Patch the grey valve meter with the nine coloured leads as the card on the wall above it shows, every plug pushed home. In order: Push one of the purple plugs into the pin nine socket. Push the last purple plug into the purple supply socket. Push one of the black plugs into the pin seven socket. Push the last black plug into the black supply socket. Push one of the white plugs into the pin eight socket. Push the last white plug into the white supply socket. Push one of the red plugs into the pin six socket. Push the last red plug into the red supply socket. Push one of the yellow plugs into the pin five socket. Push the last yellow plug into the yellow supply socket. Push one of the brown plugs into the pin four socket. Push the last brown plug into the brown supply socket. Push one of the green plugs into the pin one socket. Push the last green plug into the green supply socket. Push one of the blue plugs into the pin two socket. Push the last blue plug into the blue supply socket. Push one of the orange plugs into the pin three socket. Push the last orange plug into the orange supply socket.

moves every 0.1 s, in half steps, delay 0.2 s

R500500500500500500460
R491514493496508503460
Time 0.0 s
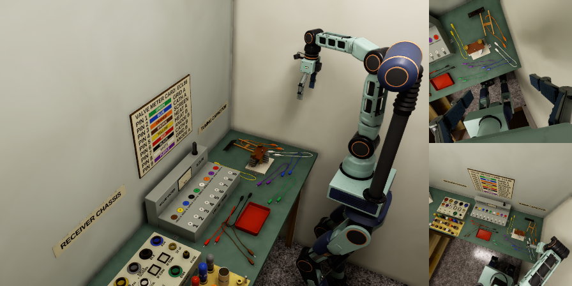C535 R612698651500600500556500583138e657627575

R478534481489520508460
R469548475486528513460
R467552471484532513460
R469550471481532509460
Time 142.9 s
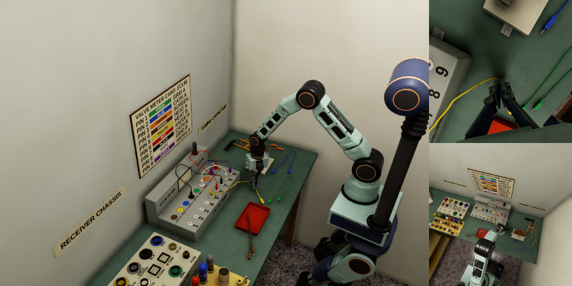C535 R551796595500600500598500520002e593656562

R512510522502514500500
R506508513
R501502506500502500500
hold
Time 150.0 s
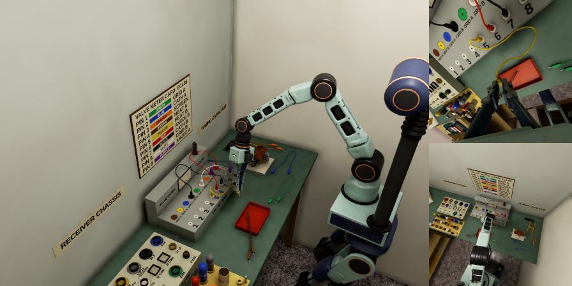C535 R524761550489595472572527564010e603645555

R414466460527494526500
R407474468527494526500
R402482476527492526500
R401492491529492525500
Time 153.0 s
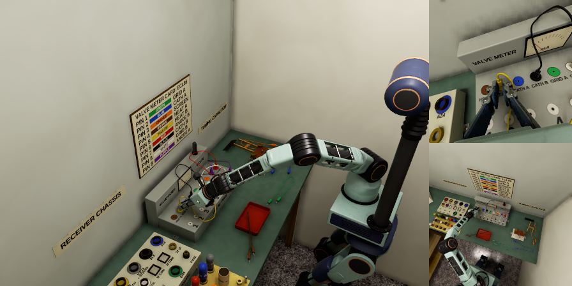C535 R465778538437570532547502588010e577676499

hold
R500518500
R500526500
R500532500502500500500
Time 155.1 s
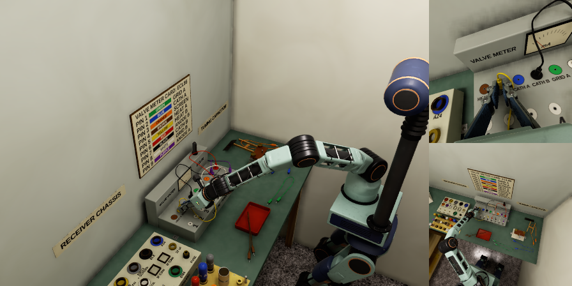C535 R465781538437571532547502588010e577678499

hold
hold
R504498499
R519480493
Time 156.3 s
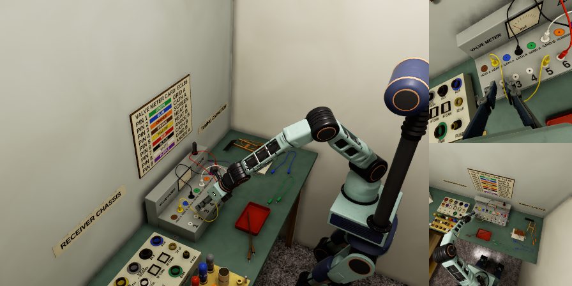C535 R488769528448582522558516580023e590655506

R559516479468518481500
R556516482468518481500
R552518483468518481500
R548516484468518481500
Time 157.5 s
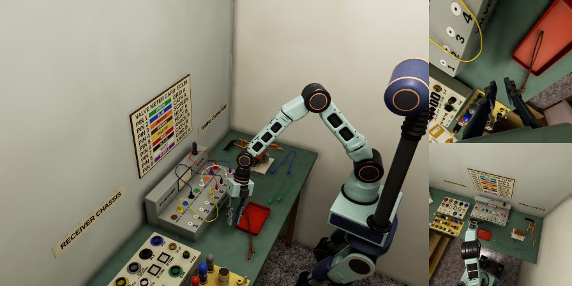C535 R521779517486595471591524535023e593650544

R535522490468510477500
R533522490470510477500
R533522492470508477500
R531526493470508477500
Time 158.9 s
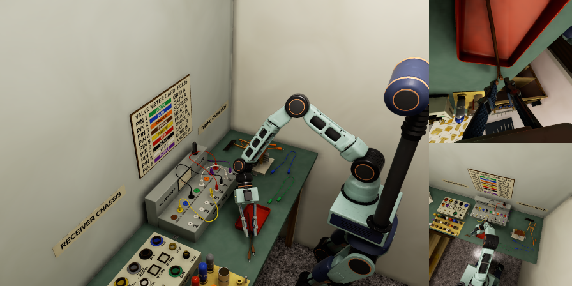C535 R538791512510571430599500514023e584672570

R495506426510522500500
R492510420512524500500
R494520430510520500500
R495530450506514501500
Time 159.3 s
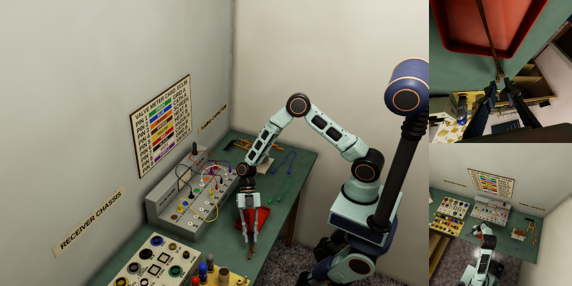C535 R537792500501575433600499501023e583668563

R496530476502508502500
R499524494
R501514508
R500506512
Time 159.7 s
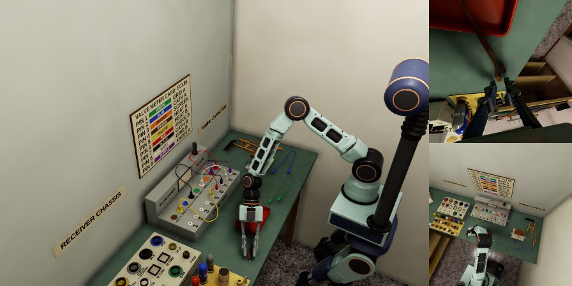C535 R536798491496577437600500493023e580670561

R502502510
hold
hold
hold
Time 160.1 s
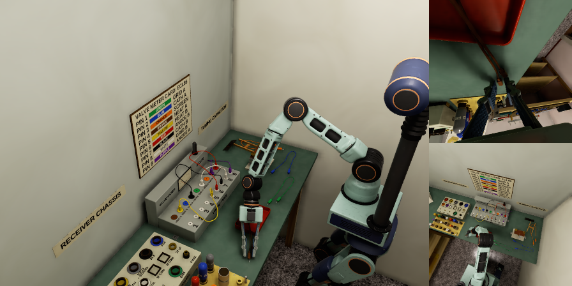C535 R536799493495577437600500492023e580672563

hold
hold
R500500500500500500477
hold
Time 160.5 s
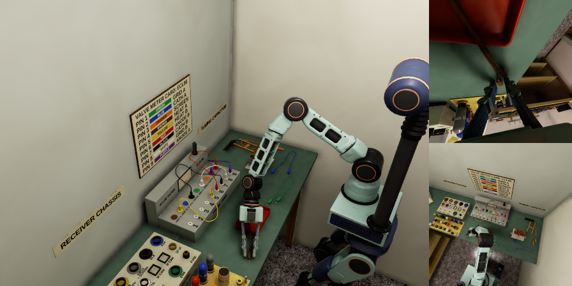C535 R536800493495577436600500492023e580672563

hold
hold
hold
hold
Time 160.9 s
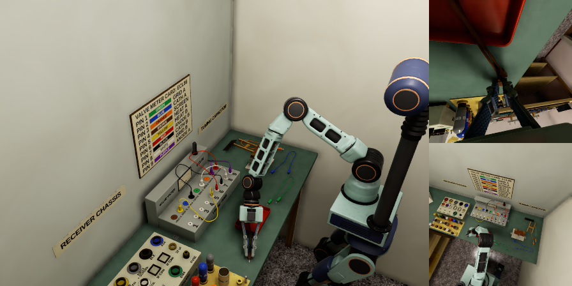C535 R536800493495577437600500492011e580672563

hold
hold
R500478500505500503500
R500456500509498507500
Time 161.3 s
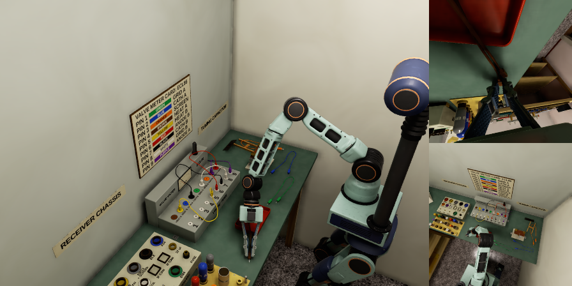C535 R536800493495577437600500492010e580672563

R498444500519494513500
R496444501525490518500
R493446505530488521500
R491448508532488521500
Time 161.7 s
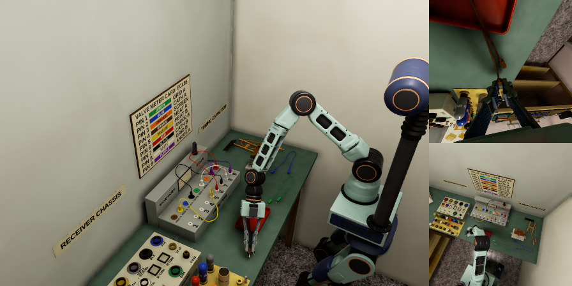C535 R536790493491582444600508495010e585663557

R488448510532486519500
R484450513532486519500
R480452516532486519500
R479454518531486517500
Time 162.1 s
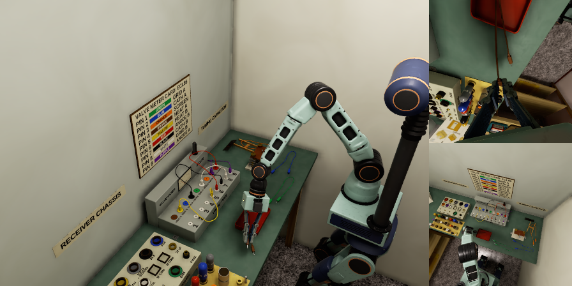C535 R533779495482591463597522509010e595647541

R476456525531484517500
R473460529533484516500
R470466536533484516500
R468470538533484515500
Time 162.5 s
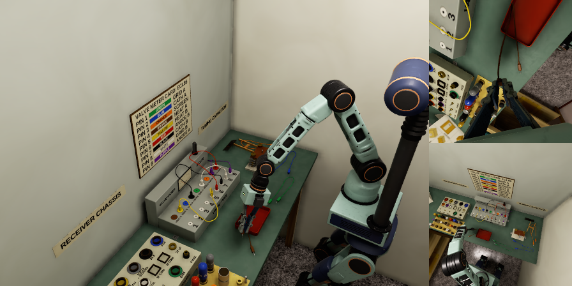C535 R529769500473595482592531526010e606640527

R467474542531482515500
R466476547531482515500
R464478551533482513500
R463480553533480513500
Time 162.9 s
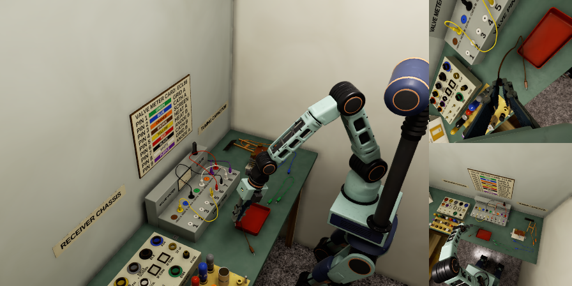C535 R522762508464593500584532544010e611638518

R459484558533480513500
R458484562530480511500
R455486567530480511500
R452488573530478511500
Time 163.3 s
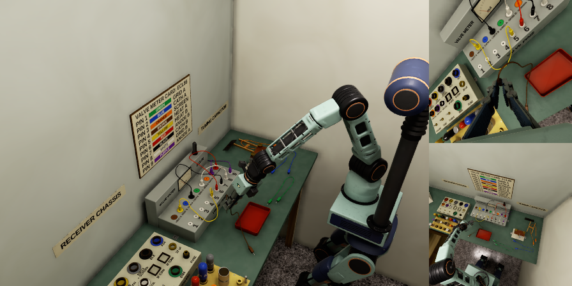C535 R513758522454587517572525565010e611639511

R449494580530478511500
R446504585530478509500
R445526583530478507500
R450548576528482507500
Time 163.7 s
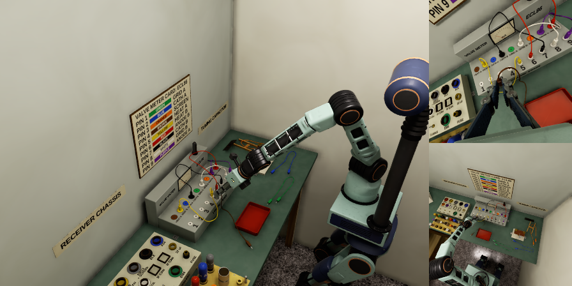C535 R502756539445579527558513580010e605643508

R467568553523486506500
R486572523519488503500
R495560509511494502500
R500542502
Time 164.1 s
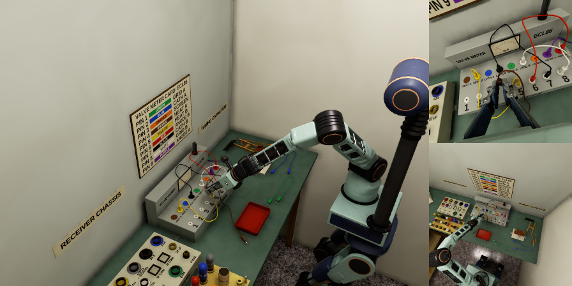C535 R494769550439572533547500588010e593659495

R502522502
R502510500500500500500
hold
hold
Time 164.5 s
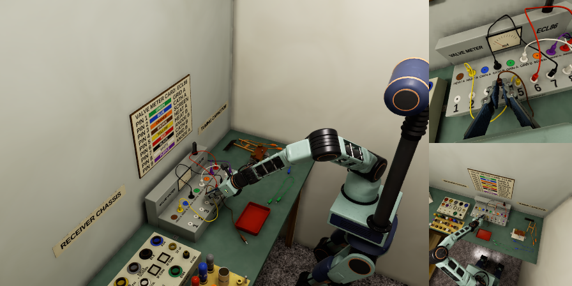C535 R494775551438571534547499588010e590665489

hold
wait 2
R502506500e498510488
R502512500498500502500e497516484
R502514500e496518487
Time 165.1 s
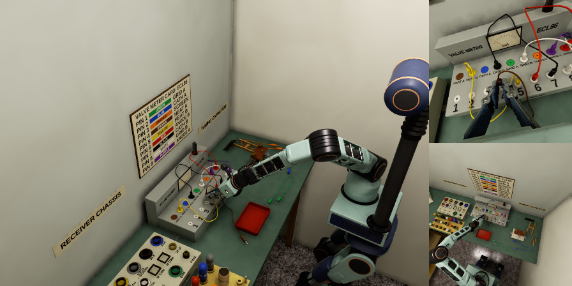C535 R494775551438571534547499588010e590665489

R500512500e494514491
R500512500
R500512498
R502512500
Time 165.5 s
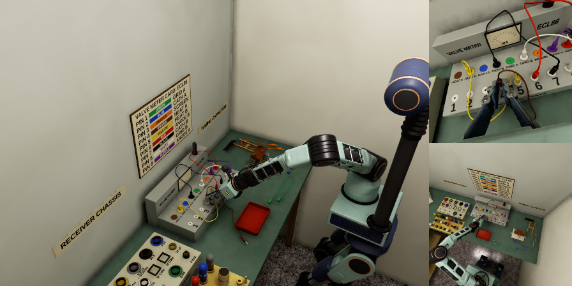C535 R494778550437570533547500588010e589669486

R502510500
R500510502
hold
hold
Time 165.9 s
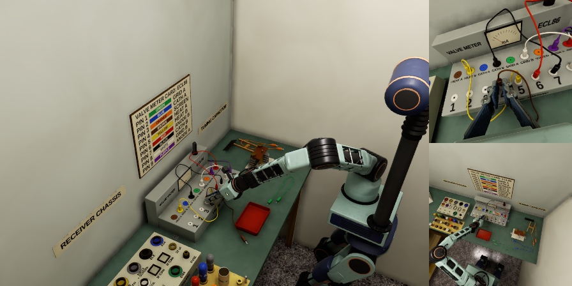C535 R494779550437570534547500588010e589671485

hold
R500512500
R500520500
R502530500500500500500
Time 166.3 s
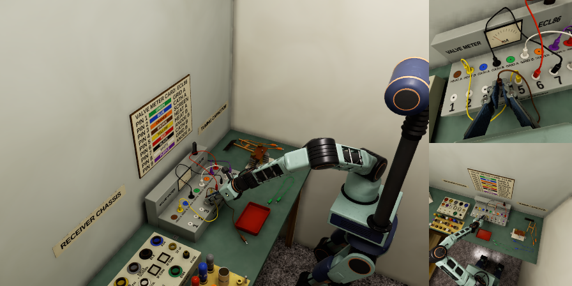C535 R494779550437570533547500588010e588671485

R502536500502500500500
R500534500
R500530502
R500530502496500490500
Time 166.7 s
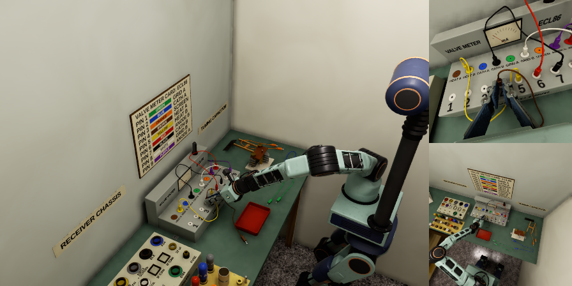C535 R495781550435567535547500588010e588675482

R498528502494500487500
R498530502493500485500
R498526502494498487500
R500520502497498492500
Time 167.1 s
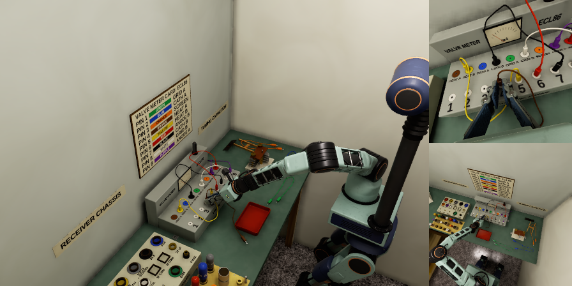C535 R494781550437570534547500588010e587674484

R500510502500500498500
R502504500502500500500
R502498500502500500500
hold
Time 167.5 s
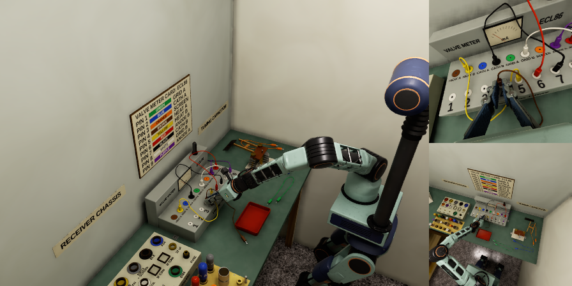C535 R494781550437571533547500588010e587671486

hold
hold
R500498502500500500512
hold
hold
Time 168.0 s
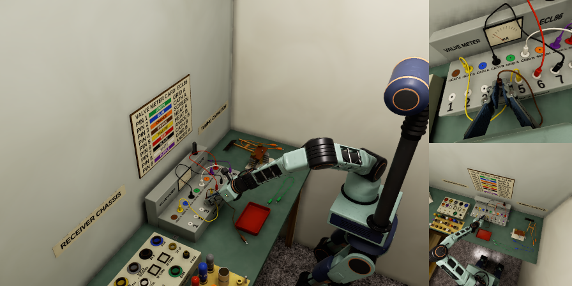C535 R494781550437571533547500589010e587671486

hold
R500500498
hold
R511490494
R528470485
